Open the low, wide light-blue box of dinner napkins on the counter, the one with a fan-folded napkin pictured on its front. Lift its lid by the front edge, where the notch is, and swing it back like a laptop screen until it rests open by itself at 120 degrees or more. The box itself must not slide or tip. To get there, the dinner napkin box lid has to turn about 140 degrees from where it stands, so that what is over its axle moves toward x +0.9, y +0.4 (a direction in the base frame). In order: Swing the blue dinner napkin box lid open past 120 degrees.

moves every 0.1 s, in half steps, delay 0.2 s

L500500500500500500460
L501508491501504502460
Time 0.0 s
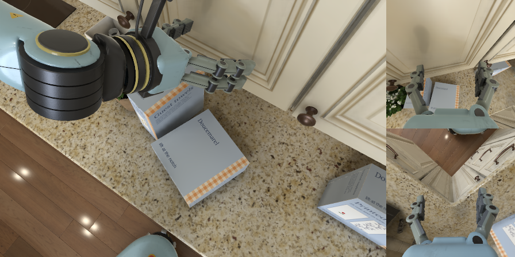C568 R563687149499600499480501598104e489655135 L509579318567549555565496424104e398550320

L503520478501510504460
L508540461501518508460
L515562449500526513460
L517578442499532517460
L516588438499536517460
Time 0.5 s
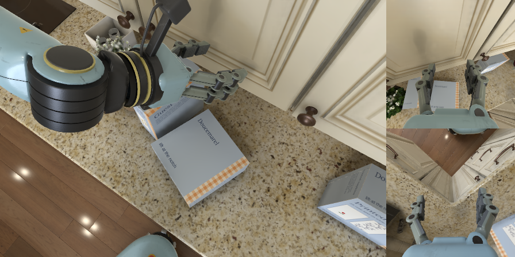C568 R563687149499600499480501598104e489655135 L511586312570552549558499418060e400552321

L514594439499538515462
L512602439496538514500
L507610445494536515500
L502616447494532515500
L493620454491526511500e504598511
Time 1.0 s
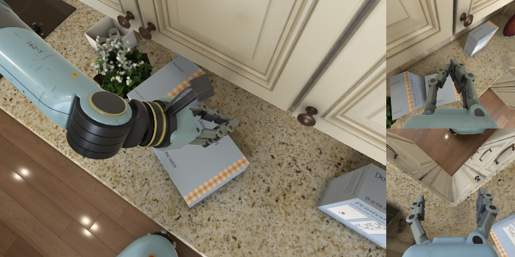C568 R563687149499600499480501598104e489655135 L515611297574563525528505404000e406565326

L484622465490520509500e494620508
L475622481492510509500e487586500
L465618497494500508500e484556495
R497500499 L458616501494490506500
L449612506494482506500
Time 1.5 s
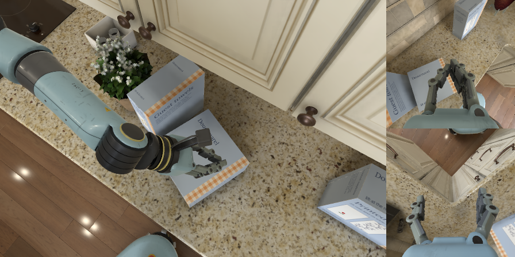C568 R563687149499600499480501598104e489655135 L511643289571570508511501401000e407588328

L435610508494476508500
L424604506496470508500
L416598500496468506500
L411592493497470505500
L408588488498474507500
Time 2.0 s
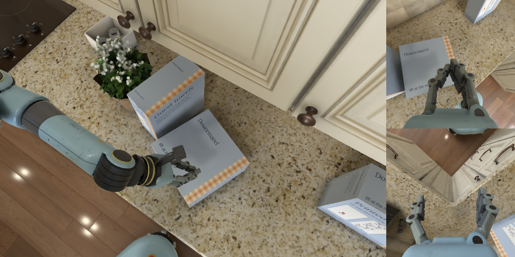C568 R563687149499600499480500598104e489655135 L495672290564574518530497405000e391617318

L405588487500474506500
L413584491500476506500
L427576494502480506500
L446564501502482506500
L463552504499486504500
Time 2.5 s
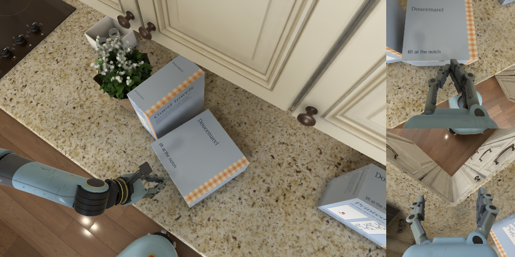C568 R563686149499600499480500598104e489655135 L472696287555577531551498414000e366635290

L480534504499490503500
L490518503
L496506501500498500500
hold
hold
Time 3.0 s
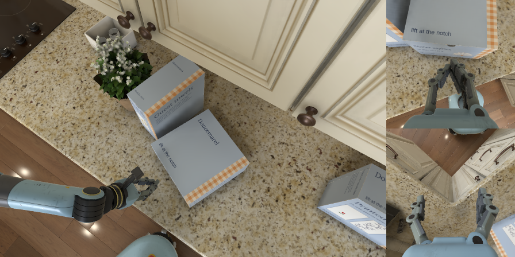C568 R563687149499600499480501598104e489655135 L465706288550578536559499419000e360640275

L508512510
L515524520500498500500
L519526527
L521520527
L522512522
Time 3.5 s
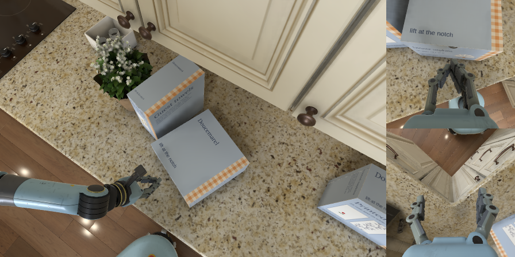C568 R563687149499600499480501598104e489655135 L467709290550578537560499420000e361641275

L520506517
L514502512
L511500507
L505494503
L503488501502500499500
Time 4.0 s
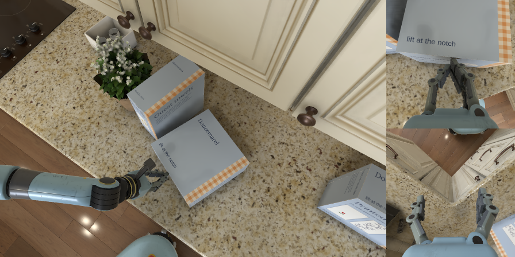C568 R563687149499600499480501598104e489655135 L471711295550578537560499420000e366644278

L503478501503500497500
L500470500504500494500
L503460501509500489500
L505456503512500486500
L506452504513500483500
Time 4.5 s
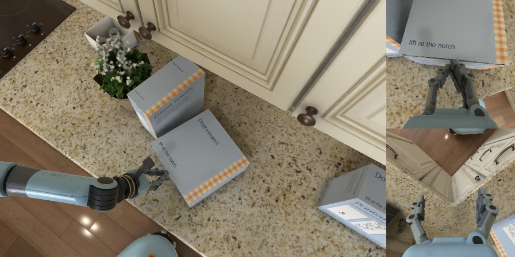C568 R563687149499600499480501598104e489655135 L472706296552576539560500420000e366642280

L511448507515498480500
L514446510516498478500
L517444513518498477500
L522442516518498477500
L527440519520498477500
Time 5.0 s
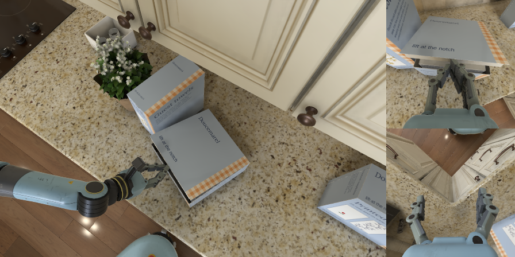C568 R563687149499600499480500598104e489655135 L475693297564561548560500420000e363638281

L532436521519498475500
L535430524521498474500
L543424530521498474500
L549422534522498472500
L557422538522498472500
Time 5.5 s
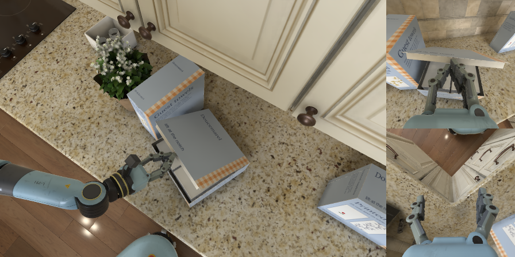C568 R563687149499600499480500598104e489655135 L482676302573537557561500421000e363638283

L560426542521498474500
L565434544520498477500
L569442549518498477500
L574450552517500480500
L578458552515500482500
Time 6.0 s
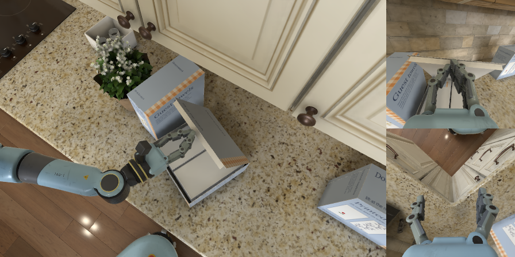C568 R563687149499600499480501598104e489655135 L498658313578509562562500422000e374642289

L578470552512500486500
L578478552511500488500
L573488550510500491500
L568494547506500492500
L559502540504502494500
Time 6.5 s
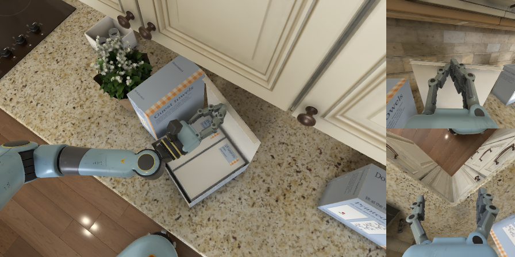C568 R563687149499600499480501598104e489655135 L519649327578490562562501422000e392651291

L548504533504502494500
L533506523
L522506516
L511504507500500500500
hold
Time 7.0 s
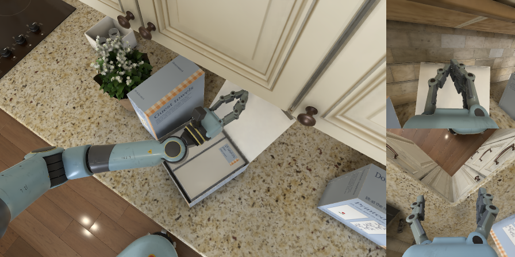C568 R563687149499600499480501598104e489655135 L531649336578484561562501421000e408657289

hold
hold
hold
L482510489498500501540
L463524476497500503540
L444536464492500509540
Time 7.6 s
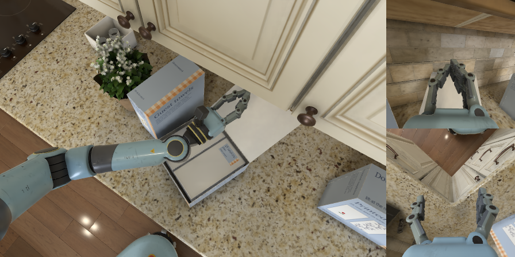C568 R563687149499600499480501598104e489655135 L532650336578484561562501421000e409657288

L433542457488500514540
L428546452485500518540
L428546452483500520540
L430546453480502521540
L433546455478502524536
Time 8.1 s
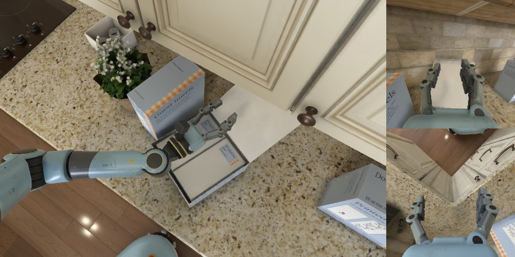C568 R563687149499600499480500598104e489655135 L518659327579496562562500421054e394655287

L441542460480500523500
L452534469483500518500
L467524477488500514500
L479514486492500509500
L489508493496500506500
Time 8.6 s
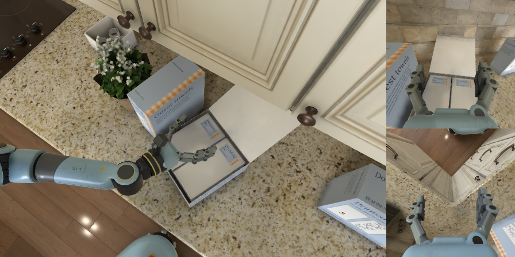C568 R563687149499600499480501598104e489655135 L502670316577522560562498421104e379646288

hold
hold
L500498500
hold
hold
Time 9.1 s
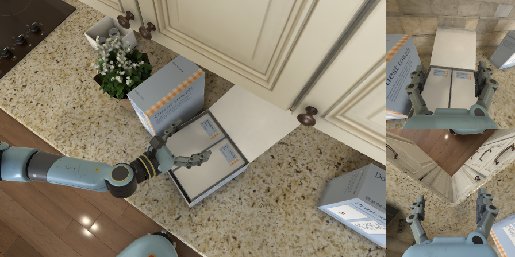C568 R563687149499600499480501598104e489655135 L499672314576528559562498421104e377645289

hold
hold
hold
hold
hold
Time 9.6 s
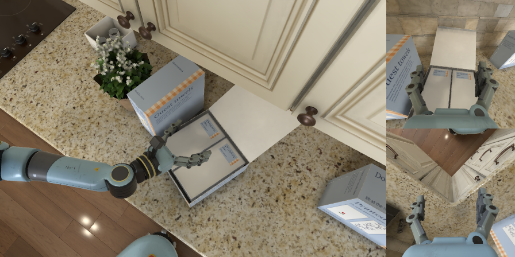C568 R563687149499600499480501598104e489655135 L499672314576528559562498421104e377645289

done
